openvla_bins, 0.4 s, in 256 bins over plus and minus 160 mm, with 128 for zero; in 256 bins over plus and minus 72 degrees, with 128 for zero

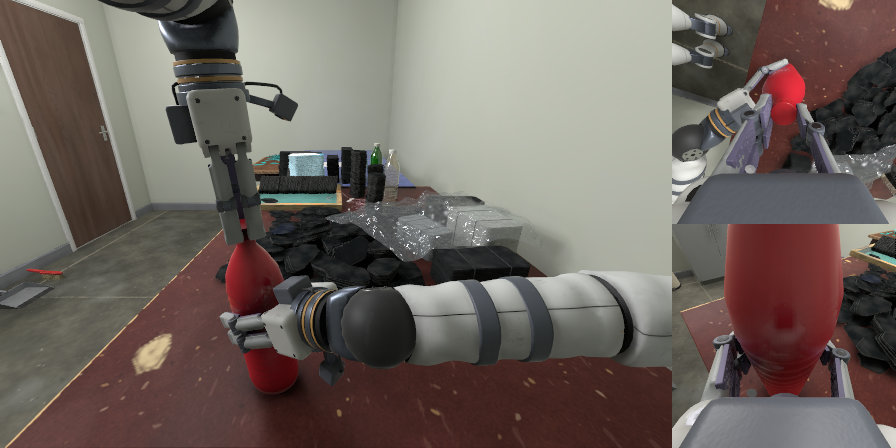R -115 131 421, -67 17 72, 64 -35 68, 71. L -118 -5 353, 5 90 43, -40 -37 84, 31. Camera 405, 0 -93 -36

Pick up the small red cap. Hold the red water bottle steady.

128 128 128 128 128 128 146 128 130 129 131 184 155 1
